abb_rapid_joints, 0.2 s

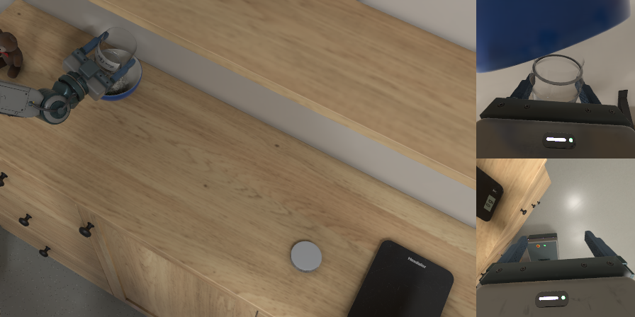R joints 48 0 67 0 -115 0, 725 -239 1084, 0 0 -100, 0 -100 0, 110. L joints -39 58 84 -79 -51 129, 375 761 989, 81 59 3, -55 74 39, 77. Torso joints 916. Camera 350 -170 2036, 18 48 -86, 96 -26 6
T_ROB_R: MoveAbsJ [48.1,0.1,67.4,0.1,-115.5,0.0], vmax, fine, tool0;
T_ROB_R: g_MoveTo 110.0;
T_ROB_L: MoveAbsJ [-39.1,57.8,83.8,-79.1,-51.3,129.4], vmax, fine, tool0;
T_ROB_L: g_MoveTo 76.7;
Set_torso [915.7];

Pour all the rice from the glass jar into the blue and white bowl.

T_ROB_L: MoveAbsJ [-39.2,57.8,84.3,-79.3,-51.5,126.8], vmax, fine, tool0;
T_ROB_L: g_MoveTo 66.6;
